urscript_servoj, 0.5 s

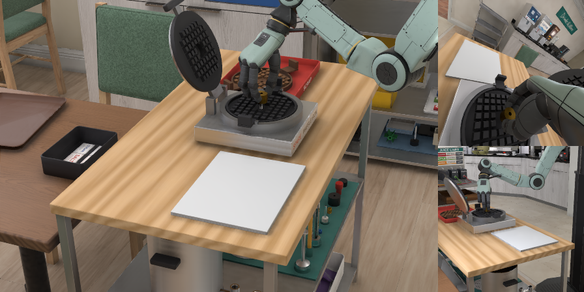R joints 7 21 94 38 -104 -66, 603 59 974, 0 0 -100, 31 95 0, 22, tips 19 35 148, 31 76 150, 8 76 149, -14 51 68. Torso joints 745. Base. Camera -391 1532 1785, 54 -69 -48, -80 -60 -3
servoj([0.1265, 0.3720, 1.6342, 0.6552, -1.8109, -1.1588])
rq_move(206)
set_thumb([0.019, 0.035, 0.148])
set_index([0.031, 0.076, 0.150])
set_middle([0.008, 0.076, 0.149])
set_ring([-0.014, 0.051, 0.068])
set_torso([0.745])
set_base([0.000, 0.000, 0.0000])

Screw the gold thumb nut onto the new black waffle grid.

servoj([0.1268, 0.3583, 1.6081, 0.6488, -1.7773, -1.1811])
rq_move(240)
set_thumb([0.022, 0.055, 0.142])
set_index([0.029, 0.065, 0.147])
set_middle([0.008, 0.066, 0.146])
set_ring([-0.013, 0.051, 0.068])
set_base([0.000, 0.000, -0.0004])
